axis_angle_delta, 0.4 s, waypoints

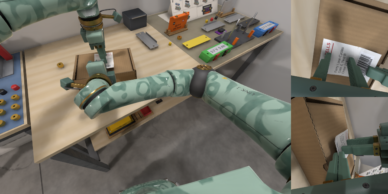R 579 62 90, 93 0 -37, 37 0 93, 0. L 650 57 89, 1 0 -100, -100 -1 -1, 36. Base. Camera 204 -16 410, 55 -13 -82, -22 -98 0

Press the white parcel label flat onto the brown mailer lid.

right position: 0.1 0.0 -0.1
left position: 0.0 -0.1 -0.7; rotation: -0.15 0.97 -0.20 0.8; gripper: 3.6
base: 0.0 0.0 0.0
